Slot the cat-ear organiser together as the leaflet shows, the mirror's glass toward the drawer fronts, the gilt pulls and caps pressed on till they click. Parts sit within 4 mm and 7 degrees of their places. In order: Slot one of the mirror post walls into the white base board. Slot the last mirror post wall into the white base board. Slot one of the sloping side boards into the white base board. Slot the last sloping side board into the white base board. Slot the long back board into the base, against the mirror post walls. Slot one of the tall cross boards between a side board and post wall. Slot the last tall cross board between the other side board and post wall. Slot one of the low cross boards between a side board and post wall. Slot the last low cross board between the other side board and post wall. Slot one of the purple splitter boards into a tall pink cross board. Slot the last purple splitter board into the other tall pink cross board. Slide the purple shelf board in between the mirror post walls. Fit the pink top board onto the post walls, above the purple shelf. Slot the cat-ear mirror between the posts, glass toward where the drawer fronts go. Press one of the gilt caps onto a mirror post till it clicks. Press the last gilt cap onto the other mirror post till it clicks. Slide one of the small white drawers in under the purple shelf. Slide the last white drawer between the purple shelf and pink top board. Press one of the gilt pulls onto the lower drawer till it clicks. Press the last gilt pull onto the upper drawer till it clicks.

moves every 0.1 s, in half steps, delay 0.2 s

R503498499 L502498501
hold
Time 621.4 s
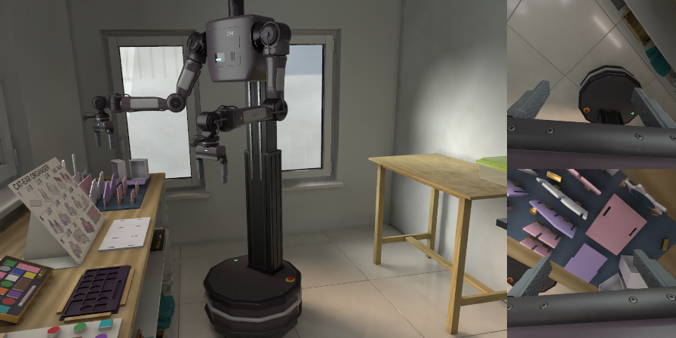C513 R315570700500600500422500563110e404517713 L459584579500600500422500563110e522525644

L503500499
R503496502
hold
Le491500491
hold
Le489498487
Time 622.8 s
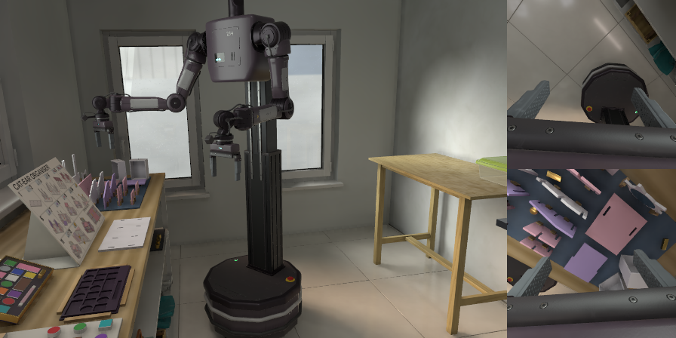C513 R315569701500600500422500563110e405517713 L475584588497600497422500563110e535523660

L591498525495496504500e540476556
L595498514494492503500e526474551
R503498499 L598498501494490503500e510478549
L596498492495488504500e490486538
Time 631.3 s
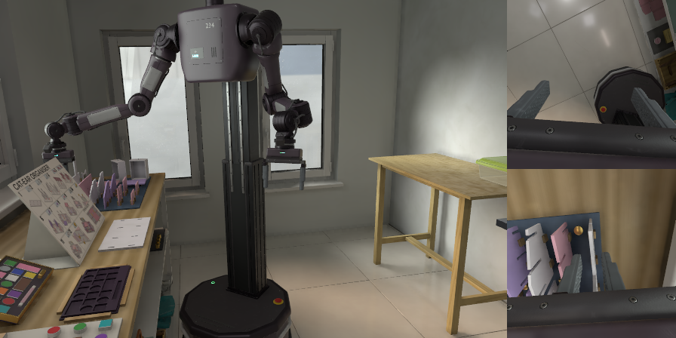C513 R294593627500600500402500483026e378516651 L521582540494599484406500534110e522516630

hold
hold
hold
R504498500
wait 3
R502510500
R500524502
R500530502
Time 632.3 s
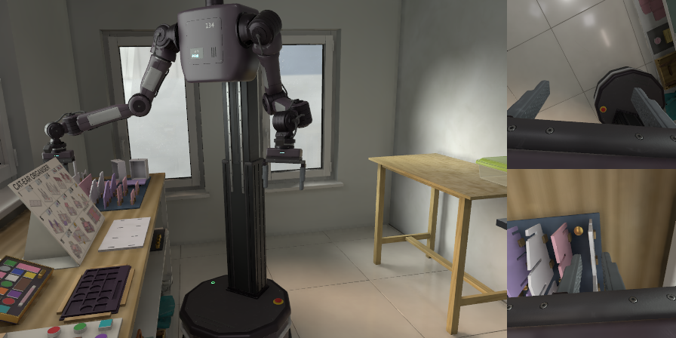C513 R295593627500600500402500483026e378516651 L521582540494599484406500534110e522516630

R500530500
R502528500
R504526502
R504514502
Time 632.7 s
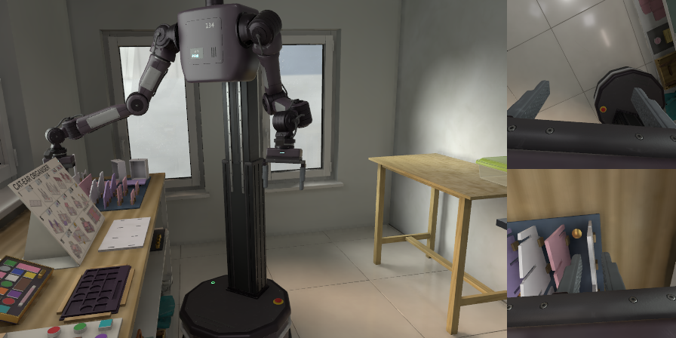C513 R294601627500600500402500483026e374514650 L521582540495599484406500534110e522516630

R502502500500500502500
hold
R502498502500500500474
hold
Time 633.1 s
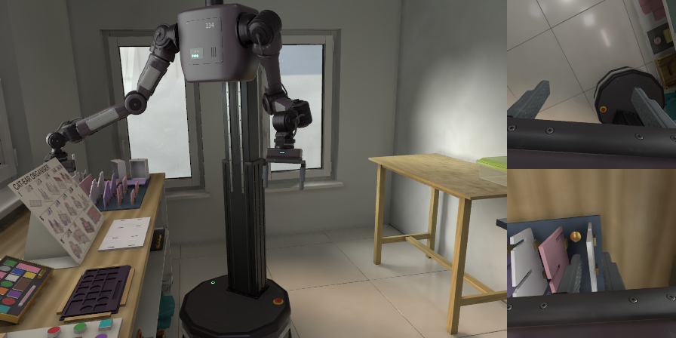C513 R294604627499600500402499483026e374514650 L521582540494599484406500534110e522516630

R502496500
hold
hold
hold
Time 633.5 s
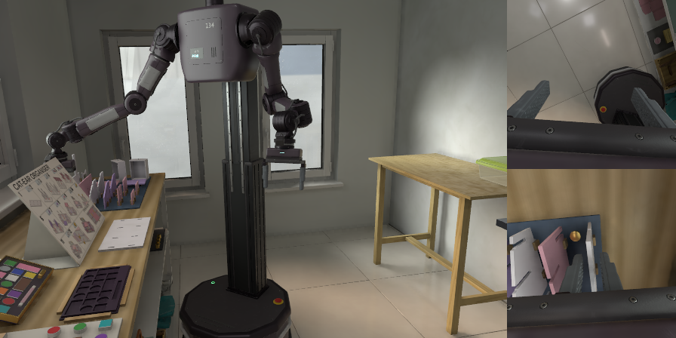C513 R294603627500600500402500483007e374513650 L521582540494599484406500534110e522516630

R502496502
R502480502
R502462500
R504454500
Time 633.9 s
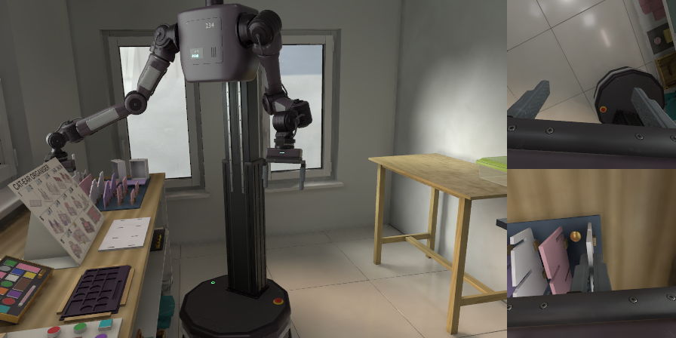C513 R294602627500600500401500483004e374514651 L521582540495599484406500534110e522516630

R504454500
R502468500
hold
hold
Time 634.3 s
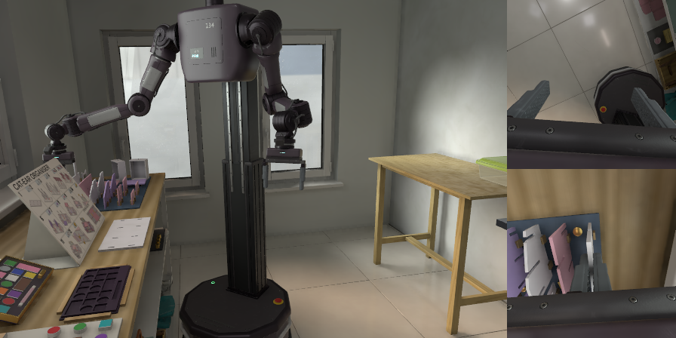C513 R294593627499600500401499483004e377516651 L522582540494599484406500534110e522516630

hold
R502474500
R504446500
R506420502
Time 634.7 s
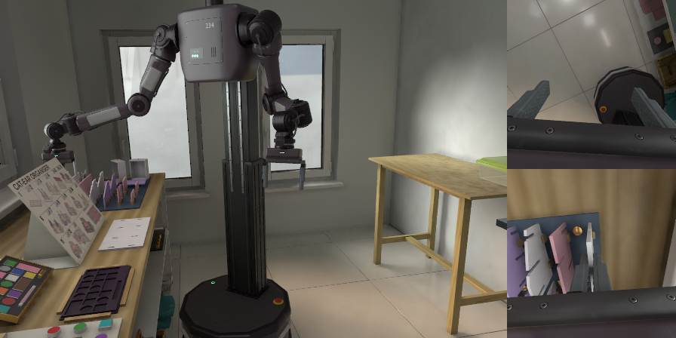C513 R294592627500600500402500483004e378516651 L521582540495599484406500534110e522516630

R504404502
R504394500
R508394496500498500500
R529410481500488498500
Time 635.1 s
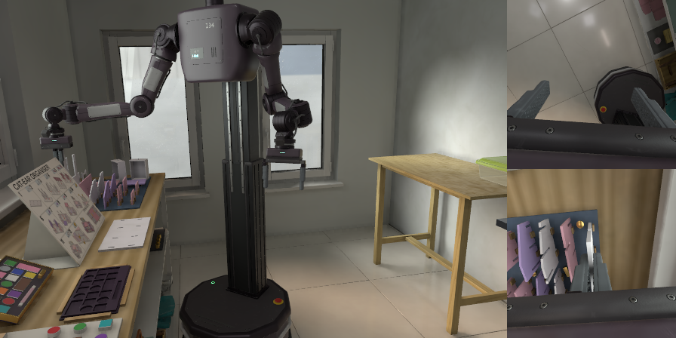C513 R295572627499600500402499483004e381517646 L522582540494599484406500534110e522516630

R557434466500476498500
R577476454502468500500
R587514448502464500500
R591534445500464498500
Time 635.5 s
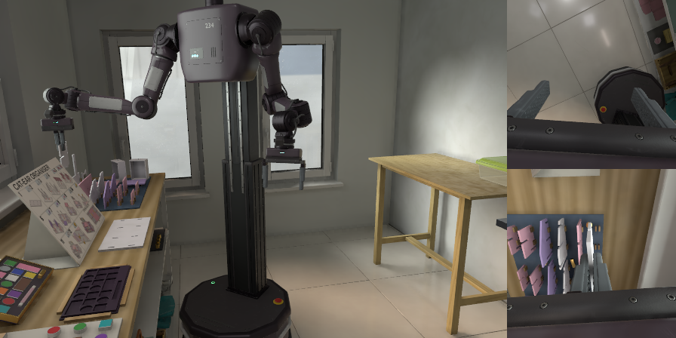C513 R305559620499600500405499468004e390520638 L521582540495599484406500534110e522516630

R589536448498464498500
R589538448500462500500
R587538448500464500500
R587538448500464498500
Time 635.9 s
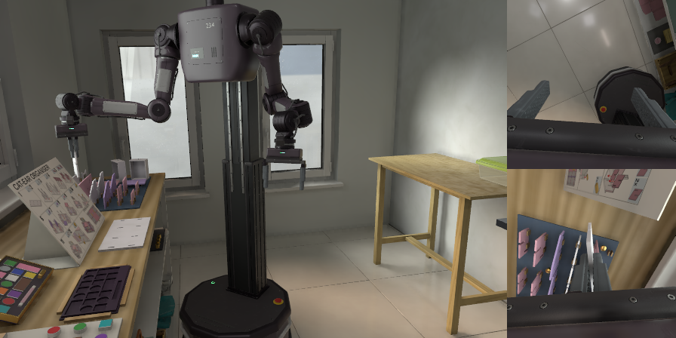C513 R324567608499600500418499442004e405523638 L522582540494599484406500534110e522516630

R587538448500464498500
R589538447498464500500
R589536447498464500500
R587536450500464498500
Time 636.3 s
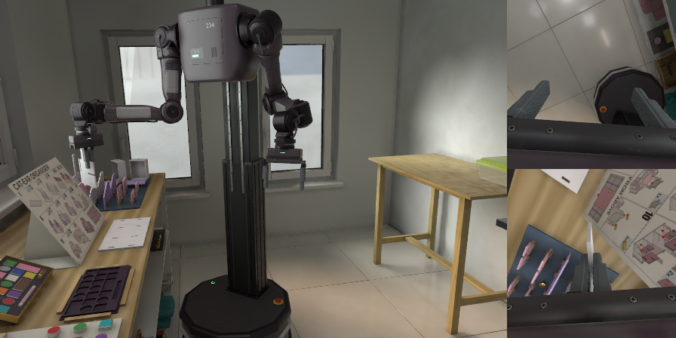C513 R343575597499600500437500422004e414525644 L522583540494599484406500534110e522516630

R585538450500464498500
R585538448498464500500
R585538448498464500500
R585538448500464500500
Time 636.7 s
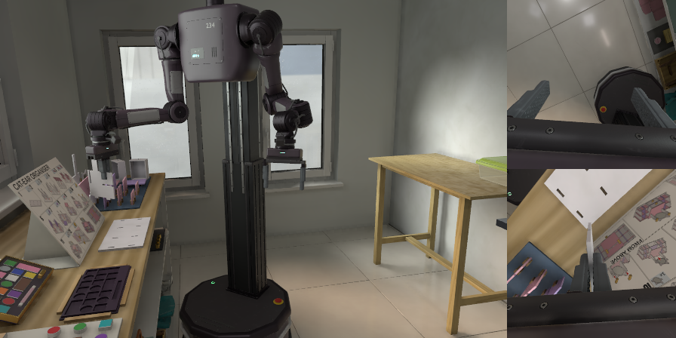C513 R362584585499600500461500408004e414525651 L522583540494599484406500534110e522516630

R585538448500464500500
R587536448500464498500
R585536448500464498500
R585536448498464500500
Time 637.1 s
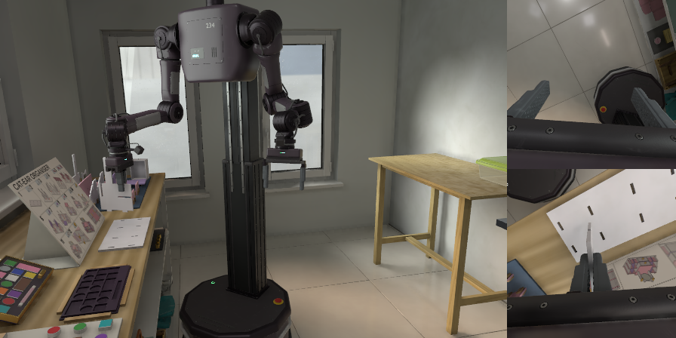C513 R381592573500600501488501401004e407525653 L522582540494599484406500534110e522516630

R577536446498466500500e473494461
R542528435498472500500e478492439
R506518426498480500500
R482508436500488500500
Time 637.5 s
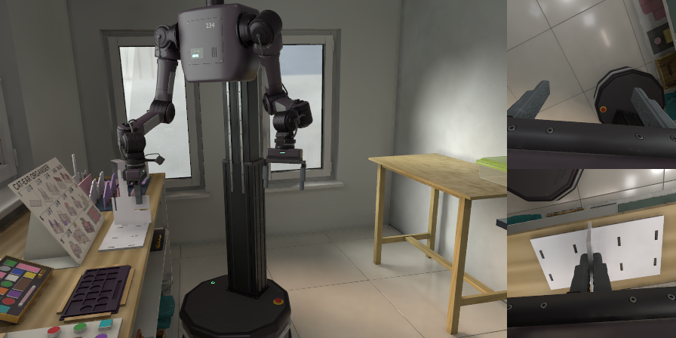C513 R396600560500600500513501401004e401524644 L522583540494599484406500534110e522516630

R473500459
R479496479
R488496490
hold
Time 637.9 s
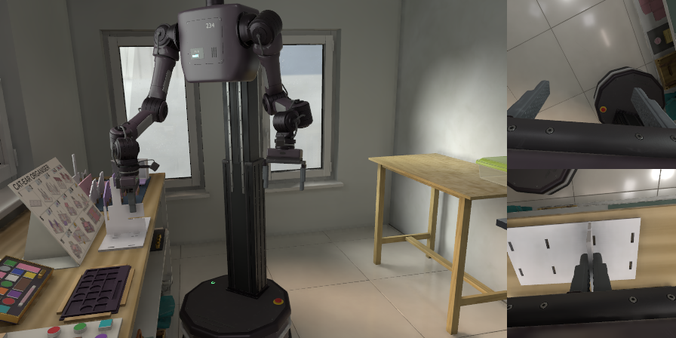C513 R392602549500600501518501402004e397521632 L522583540494599484406500534110e522516630

R498498500
hold
hold
hold
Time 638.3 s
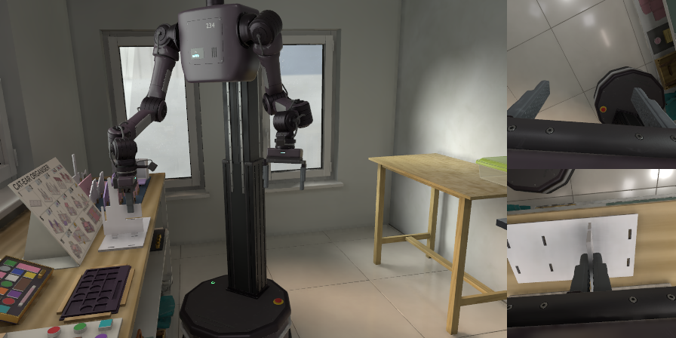C513 R391602549500600501518501402004e397520631 L522583540494599484406500534110e522516630

hold
R498498504
hold
R498498504
hold
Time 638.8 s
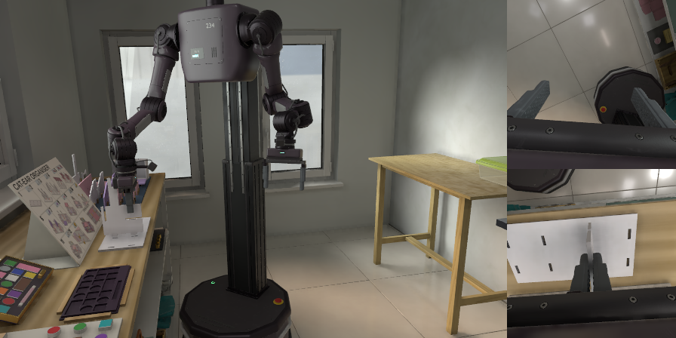C513 R391602549500600501518501402004e397520631 L522583540494599484406500534110e522516630

hold
hold
R500502502
R502504504
R502504504
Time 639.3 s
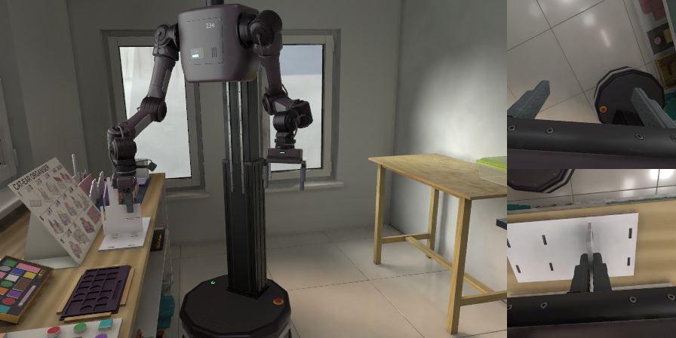C513 R391602549500600501518501402004e397520632 L522583540494599484406500534110e522516630

R502504502
R502504502
R502504502
R500504502
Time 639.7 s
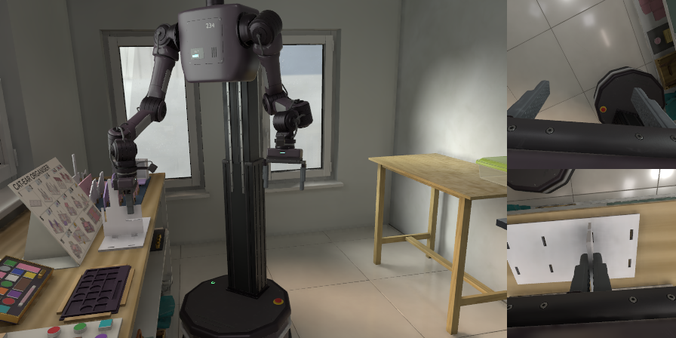C513 R392603549500600501518501402004e396520631 L522583540494599484406500534110e522516630

hold
R500506502
hold
R500508502
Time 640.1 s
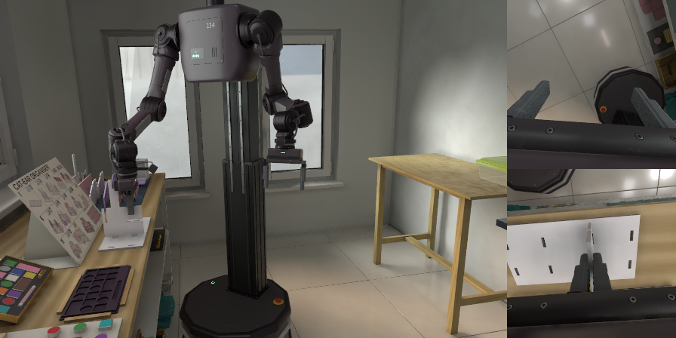C513 R392604549500600501518501402004e396520631 L522583540494599484406500534110e522516630

hold
hold
R500506502
R500504500
R500504498
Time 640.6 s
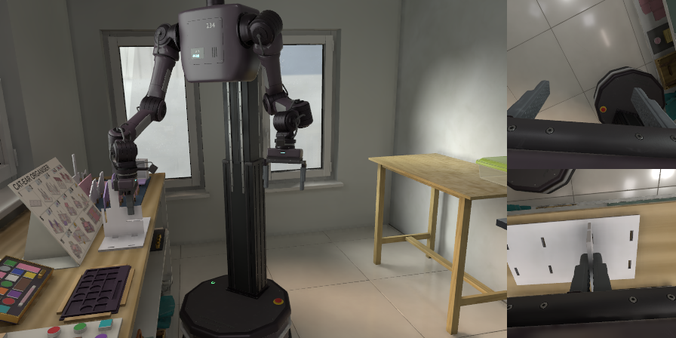C513 R392604549499600501518501402004e396520630 L522583540494599484406500534110e522516630

R500504496
R500504496498500500500
R500504496
R500504498
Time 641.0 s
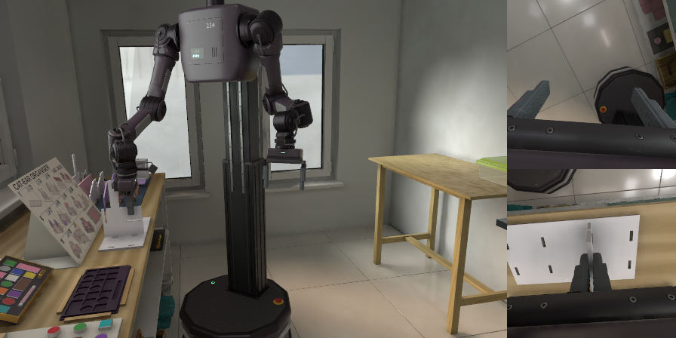C513 R392604549499600503518503402004e397519629 L522582540494599484406500534110e522517630

R498506502
hold
hold
hold
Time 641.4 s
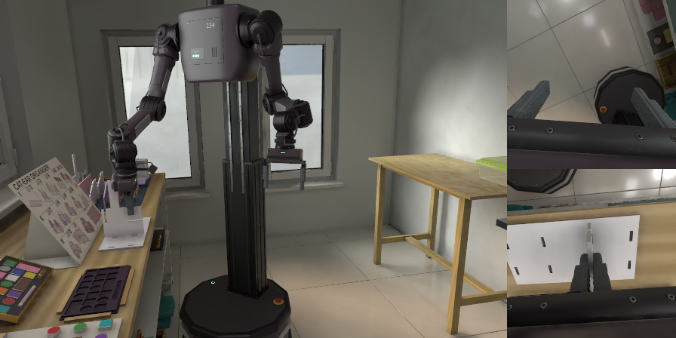C513 R392604549500600502518502402004e396520629 L522583540494599484406500534110e522517630

R500504504
R498504506
R498502506
R498502508
hold
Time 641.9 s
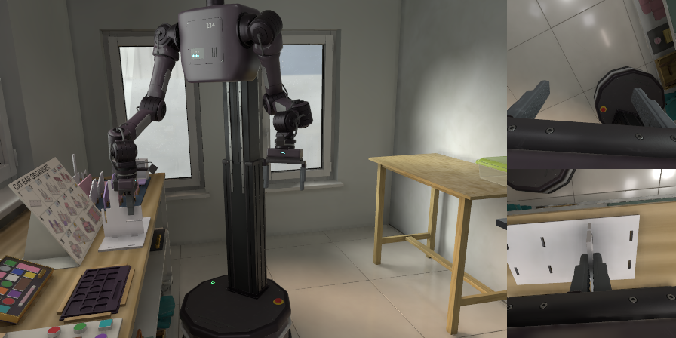C513 R392604549500600501518501402004e396520630 L522583540494599484406500534110e522517630

R498502508
R498502510
R498504510
R498504506
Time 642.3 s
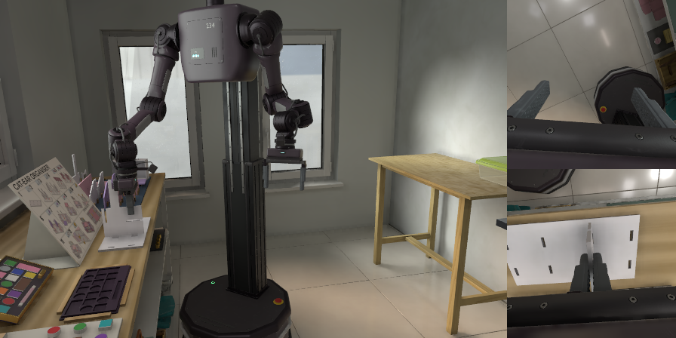C513 R392604549500600500518500402004e396520632 L522583540494599484406500534110e522516630

R500506504
hold
R498506504
hold
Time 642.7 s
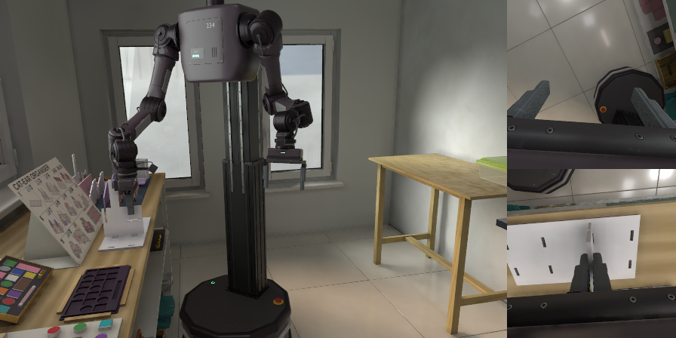C513 R392604549499600501518501402004e396520631 L522582540494599484406500534110e522516630

hold
R500504502
hold
R500502500
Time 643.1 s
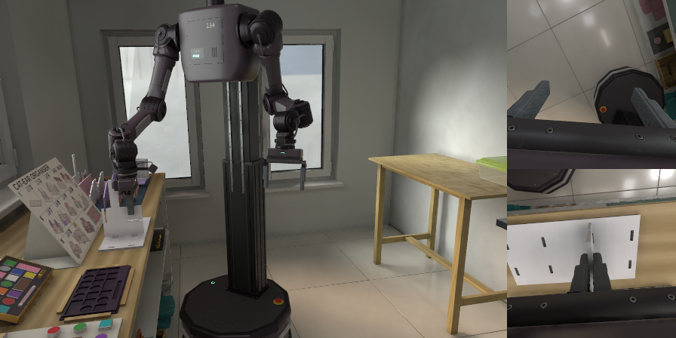C513 R392604549500600501518501402004e396520631 L522583540494599484406500534110e522516630

R500502498
hold
R500502496
R502502494
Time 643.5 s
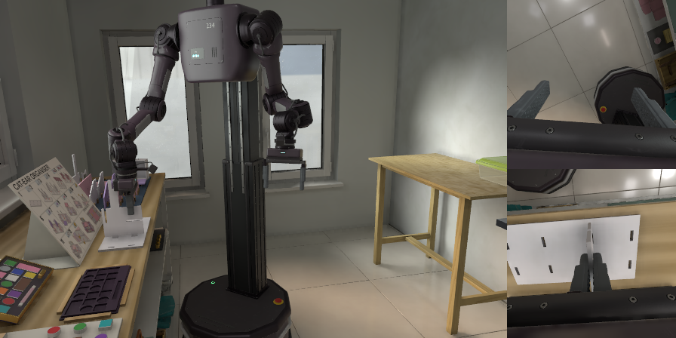C513 R392604549499600502518502402004e396520630 L522583540494599484406500534110e522517630

hold
R500502500
R498502506
hold
